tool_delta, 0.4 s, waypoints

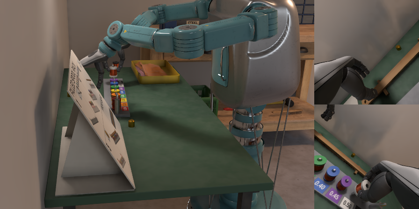R -180 445 1681, -7 100 0, -100 -7 -7, 26, tips 15 25 124, 21 65 125, 4 67 125. L -234 429 1384, -3 100 -1, 100 3 9, 48, tips 15 -16 125, 22 -78 125, 4 -78 126. Base. Camera 535, 1 34 94, 100 -3 0

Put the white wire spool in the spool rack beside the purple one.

R499500510500501501485t499514497i500494499m500493498 L501500500500500500501t499500500i500500500m500500500 B499499500
